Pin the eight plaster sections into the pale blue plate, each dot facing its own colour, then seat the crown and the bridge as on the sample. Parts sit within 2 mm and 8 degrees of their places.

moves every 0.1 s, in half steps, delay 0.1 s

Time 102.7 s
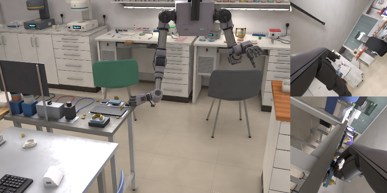C523 R467726751409519537461493408003t514533624i521559626m505543569r489540561l473538556e529671822 L672639707515557419528576559096t515512623i526395624m505394625r484394622l460398603e676671829

R500488500t503509498m500500497r500501498l500501498
hold
R500498500
Rm500501498r500501499l500501499
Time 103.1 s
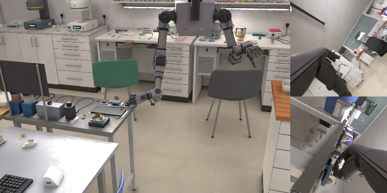C523 R467723751409519537461493408004t514533625i521559626m505543566r488541559l473538554e529672824 L672639707515557419528576559096t515512623i526395624m505394625r484394622l460398603e676671829

R500498500
R498490502503498494500
R494478503501494488500
R489468505501490478500
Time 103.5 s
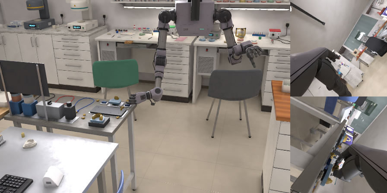C523 R467722751409520537462494408004t514532625i521559626m505544564r488542558l472539553e529672825 L672639707515557419528576559096t515512623i526395624m505394625r484394622l460398603e676671829

R489466507501488472500
R487466506502486468500
R487468506502484468500
R483468506502484466500
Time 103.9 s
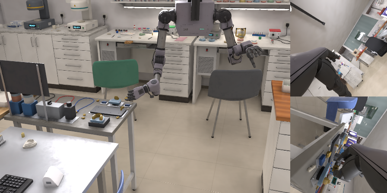C523 R464717752412536530469502405004t514532625i521559626m505544564r488542558l472539553e526674837 L672639707514557419528576559096t515512623i526395624m505394625r484394622l460398603e677670829

R481470508502484466500
R477474509502484466500
R476480511502484466500
R474484511502486466500
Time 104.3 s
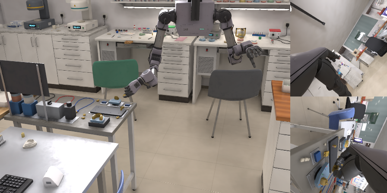C523 R461711754420556520482509402004t514532625i521559626m505544564r488542558l472539553e518672846 L672639707514557419528576559096t515512623i526395624m505394625r484394622l460398603e677670829

R473488509502486464500
R470492510502484464500
R470494510502484464500
R470496510502484464500
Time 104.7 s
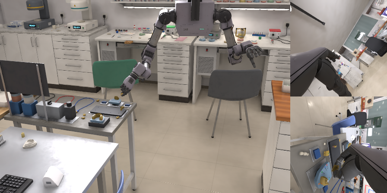C523 R456709755434574513496514401004t514532625i521559626m505544564r488542558l472539553e501666852 L672639707514557419528576559096t515512623i526395624m505394625r484394622l460398603e677670829

R470496510502484464500
R470496510502484464500
R468498512502486464500
R468500512503486462500
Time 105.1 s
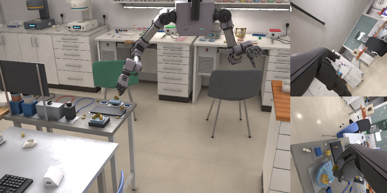C523 R451709757450586508509515402004t515532625i521559626m505544564r488542558l472539553e482652856 L672639707514557419528576559096t515512623i526395624m505394625r484394622l460398603e677670829

R468502512503484462500
R467500510502484464500
R465504510502486464500
R465506510502486464500
